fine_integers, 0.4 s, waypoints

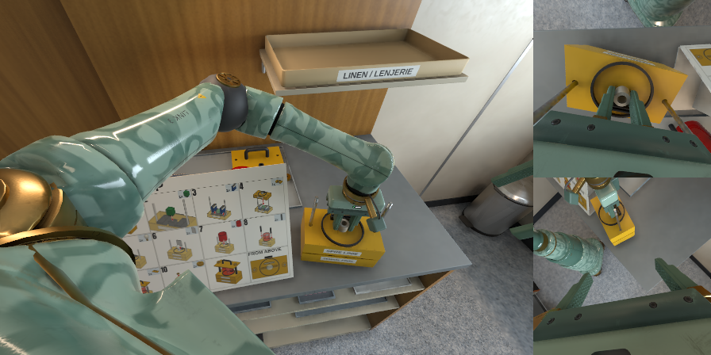R 572 -122 289, -16 47 -87, 95 31 0, 110. L 481 106 109, -1 1 -100, -55 84 1, 26. Base. Head 39 46. Camera 106 51 619, 54 44 -72, 63 -78 0
57219,-12165,28943,-15807,-21727,-4201,11000,48061,10643,10943,8967,-30077,-130,2562,0,0,0,6803,8022

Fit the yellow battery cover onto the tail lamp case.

57187,-12105,28941,-15804,-21727,-4201,11000,48061,10643,10343,8985,-30087,-126,3895,32,19,-7,6784,8020
